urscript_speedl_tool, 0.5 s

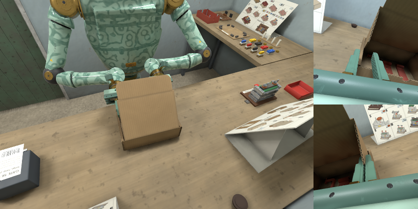R -118 514 405, 25 12 -96, -97 6 -24, 2. L 76 524 517, 33 15 -93, -94 -6 -34, 27. Base. Camera 624, 4 74 67, 100 -6 0

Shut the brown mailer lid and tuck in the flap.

speedl(in_tool([0.000, 0.000, 0.000, 0.00, 0.00, 0.00]), a=5) # right
rq_move(254) # right
speedl(in_tool([0.072, -0.103, 0.130, -0.58, -0.61, 0.61]), a=5) # left
rq_move(113) # left
set_base([0.000, 0.000, 0.000])
